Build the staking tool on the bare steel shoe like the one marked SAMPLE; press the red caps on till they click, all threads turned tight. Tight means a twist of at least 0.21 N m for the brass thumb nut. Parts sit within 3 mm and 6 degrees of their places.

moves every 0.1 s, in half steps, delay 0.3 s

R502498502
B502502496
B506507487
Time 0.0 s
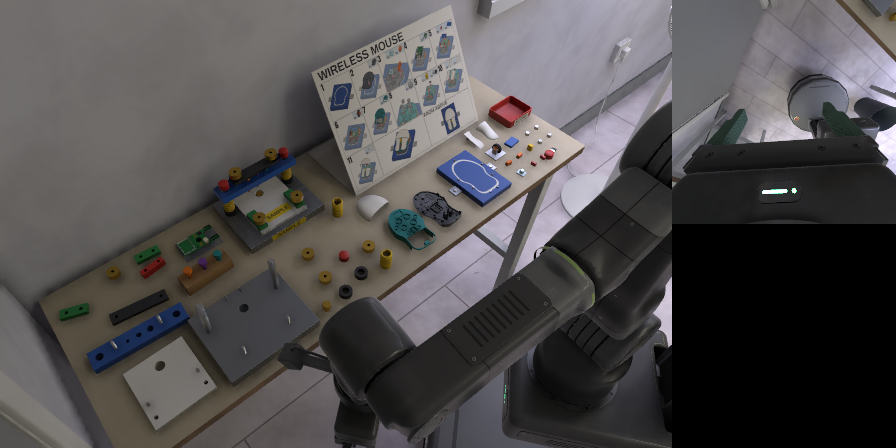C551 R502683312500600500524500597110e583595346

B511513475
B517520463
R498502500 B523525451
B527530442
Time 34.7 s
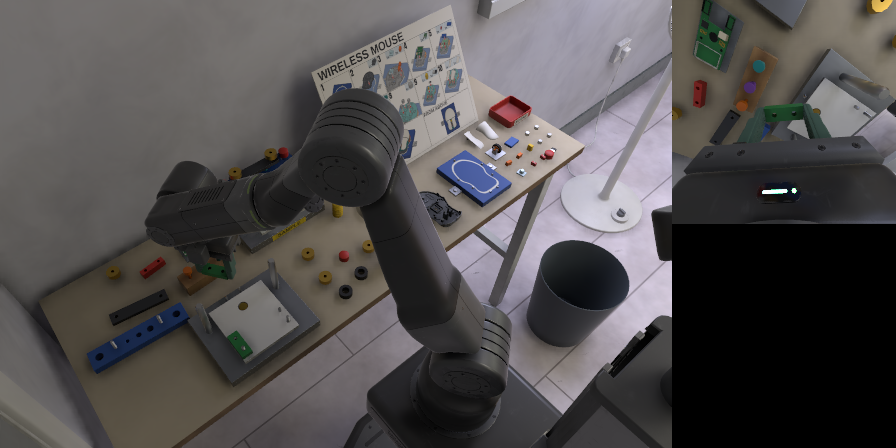C551 R438718397499600501595501468053e500604362

R585510455500546498500
R562520466500534500500
R534526482498520500500
R515524494498508500500
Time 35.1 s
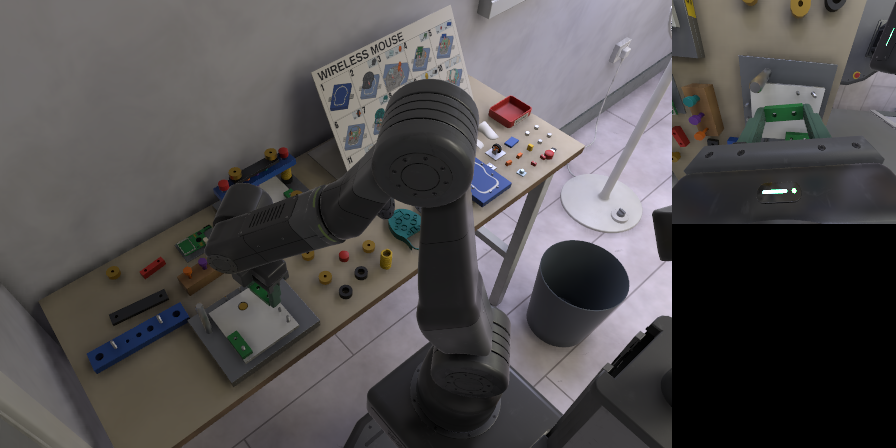C551 R461718385500600501572501430053e519596354

R506516499
hold
hold
hold
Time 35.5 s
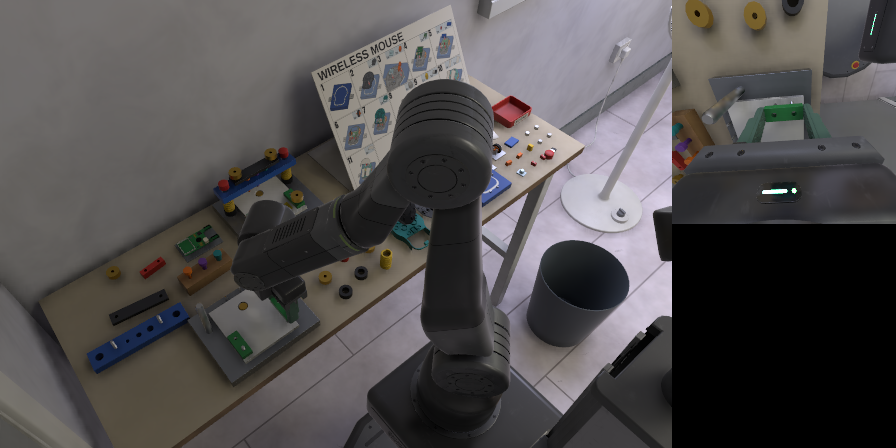C551 R468723381500600500562500422053e523595353

hold
hold
R498500502
hold
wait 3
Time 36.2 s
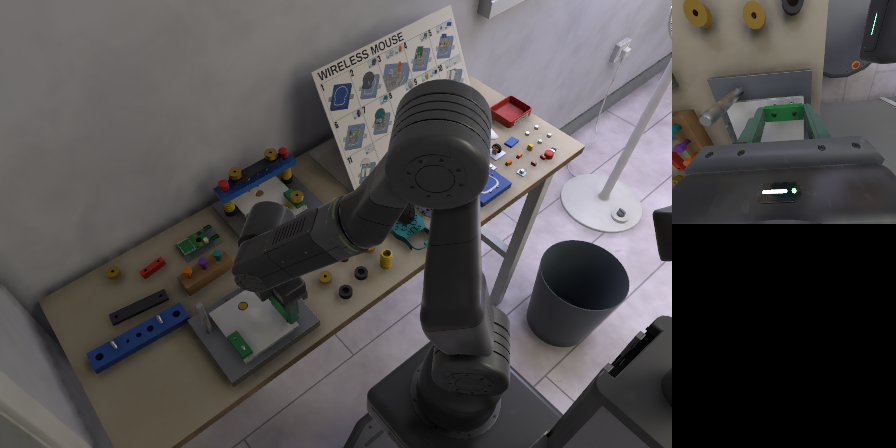C551 R468724381500600500562500422053e522596353

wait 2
R502502500
R502504498
R502506498500498500500
R500508500
R500510500
R502510500
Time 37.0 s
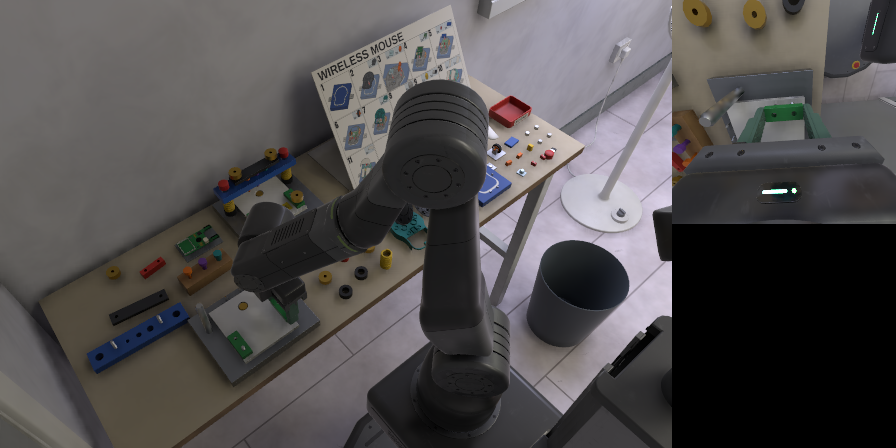C551 R468724381500600500562500422053e522596353

R502508500
R502508500
R502508500
R500510500
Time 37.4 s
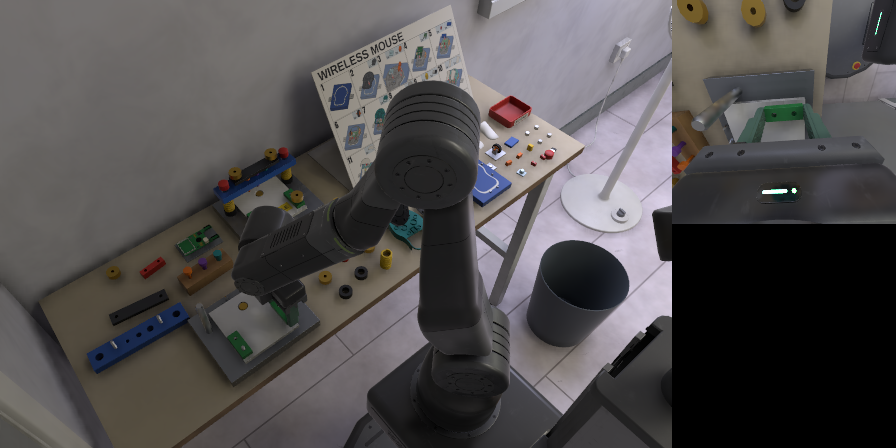C551 R468726381500600500563500422053e520596353

R500508500
R502508500
hold
hold
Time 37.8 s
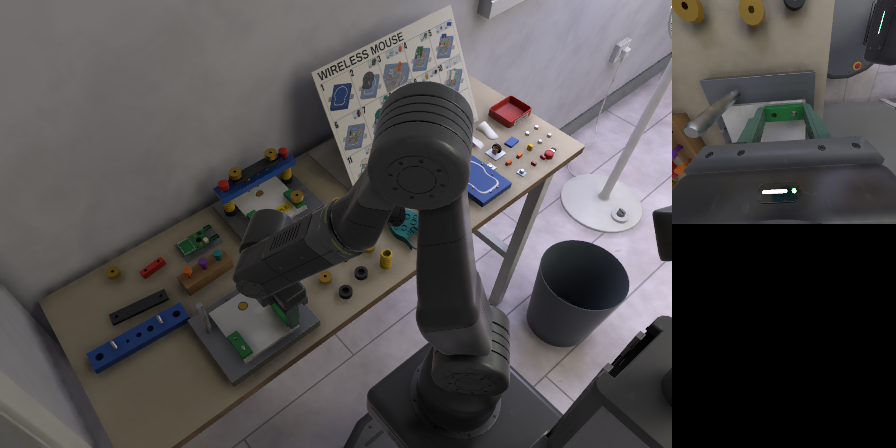C551 R468728381500600500563500422053e518597354

R500500500
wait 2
R500500500500500500510
R500500500500500500509
hold
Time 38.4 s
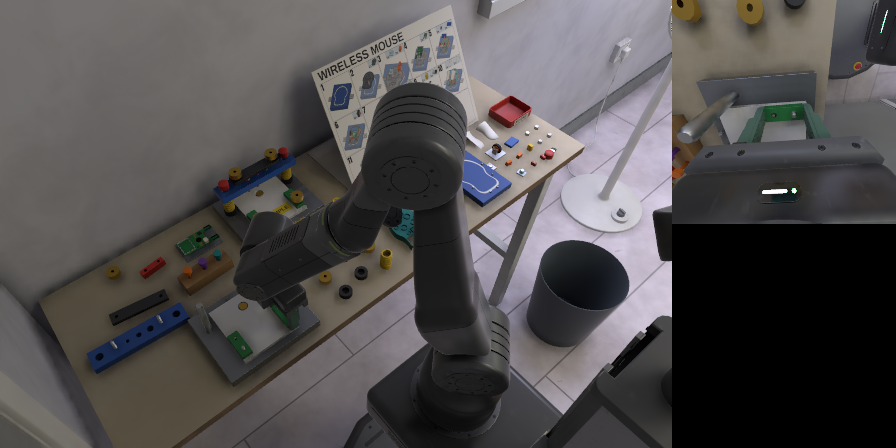C551 R468730381500600500563500422053e516597354

R502500500
hold
hold
R502490500
R502474502
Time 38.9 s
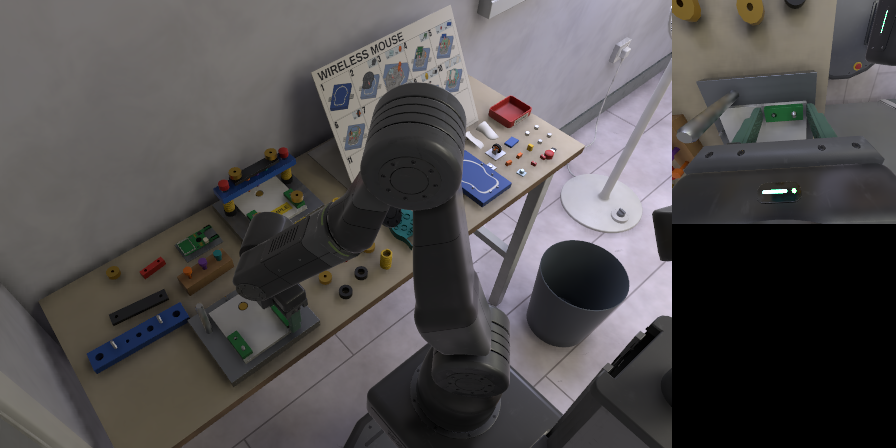C551 R468730381500600500563500422063e516597354

R509462507500492500482
R518460516500478500500
R533466526500462500500
R553476534500446500500
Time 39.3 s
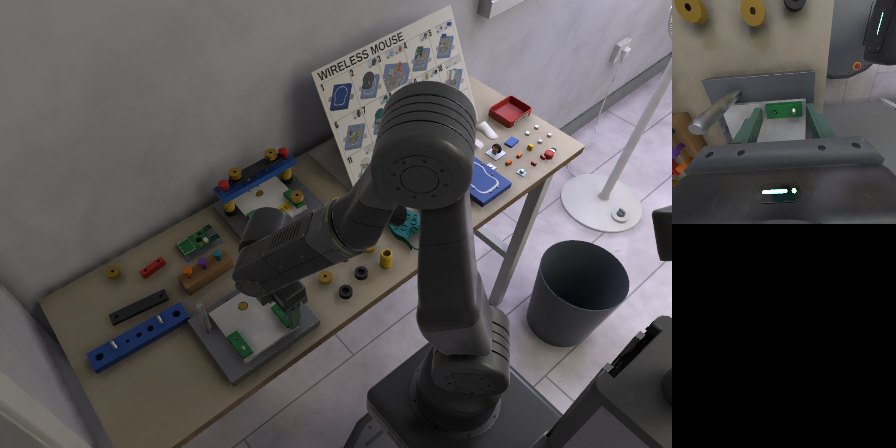C551 R468727381500600500563500422062e519596354

R566486541500432500500
R567492547502426500500
R557500552502428500500
R538506558500434500500
